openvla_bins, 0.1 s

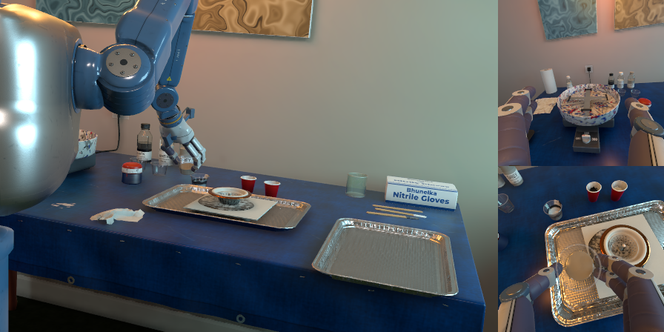R -167 -10 1462, 19 71 68, 88 19 -44, 45, tips 0 -35 145, 12 28 147, -12 25 147. L -736 -214 1411, 18 -11 98, 95 27 -14, 126, tips 0 75 145, 12 -74 147, -12 -74 147. Camera 414, 8 -98 -20

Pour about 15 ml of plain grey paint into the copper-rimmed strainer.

139 130 129 133 140 126 61 128 128 128 128 128 128 128 128 128 128 128 128 128 128 128 255 128 128 128 128 128 128 128 128 128
